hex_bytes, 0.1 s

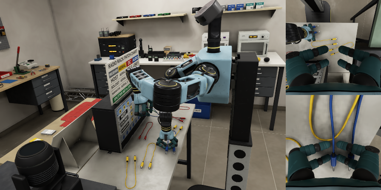R 82 815 1084, 0 100 0, 98 0 -21, 11, tips 19 -14 108, 19 14 108, -19 14 108, -19 -14 108. L -22 500 931, 19 98 -7, -35 0 -94, 20, tips 19 18 109, 19 -18 109, -19 -18 109, -19 18 109. Base. Camera 1607, -3 38 92, 100 8 0

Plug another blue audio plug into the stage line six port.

800800800800800800F7E8008008008008008008008198068007DD80B800800800800800800D1F800800800800800800800800800800800800800800800
